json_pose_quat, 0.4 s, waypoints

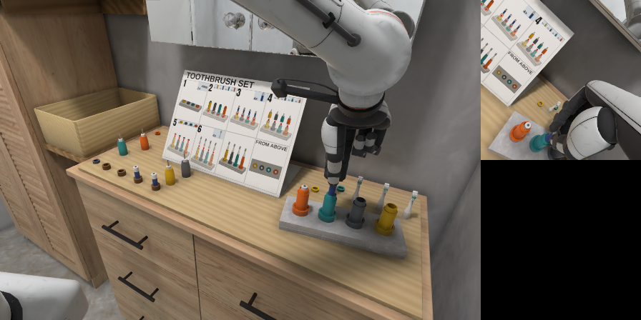R 421 -543 156, 0 -6 -100, 95 -30 2, 3, tips 22 53 177, 34 75 178, 9 78 178, -15 60 79, -31 59 72. Camera -77 -392 455, 87 9 -49, 11 -99 2
{"arm": {"position": [0.421, -0.543, 0.156], "rotation": [0.023, 0.807, 0.590, -0.016], "gripper": 0.003, "thumb": [0.022, 0.053, 0.177], "index": [0.034, 0.075, 0.178], "middle": [0.009, 0.078, 0.178], "ring": [-0.015, 0.060, 0.079], "little": [-0.031, 0.059, 0.072]}}

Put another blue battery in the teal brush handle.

{"arm": {"position": [0.421, -0.542, 0.147], "gripper": 0.000, "thumb": [0.022, 0.060, 0.174], "index": [0.033, 0.071, 0.176], "middle": [0.009, 0.074, 0.176], "ring": [-0.015, 0.061, 0.079]}}
